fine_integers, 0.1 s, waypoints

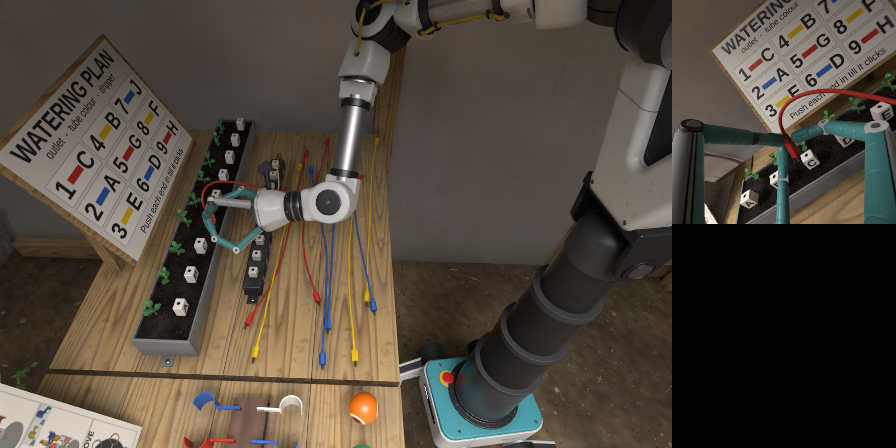R 696 -235 183, 96 -17 -23, -28 -35 -89, 6, tips 0 -4 166, 12 10 168, -7 3 165. Base. Camera 473 331 786, -8 -65 -76, -99 11 1
69619,-23526,18288,-16399,13019,-14552,602,0,-444,16635,1242,969,16790,-750,288,16483,0,0,0

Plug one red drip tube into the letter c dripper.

72710,-24679,15288,-16687,12364,-15773,0,0,22,16371,446,261,16288,-443,194,16372,1,38,0
